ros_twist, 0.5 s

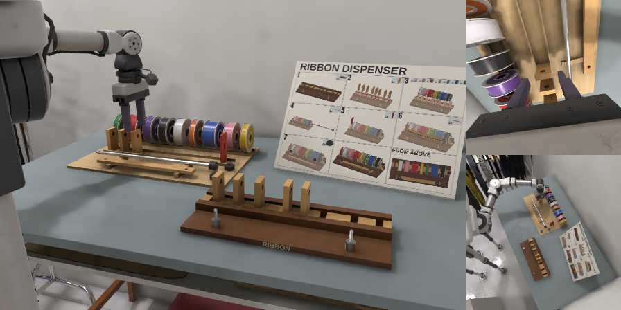R 765 262 97, 0 0 -100, -99 -14 0, 56. Base. Camera -62 -500 383, 83 45 -33, 47 -88 -2

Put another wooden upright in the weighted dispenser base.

twist: {linear: {x: 0.000, y: -0.001, z: -0.075}, angular: {x: 0.00, y: 0.00, z: 0.00}}
gripper: {position: 0.056}
cmd_vel: {linear: {x: 0.000, y: 0.000}, angular: {z: 0.000}}
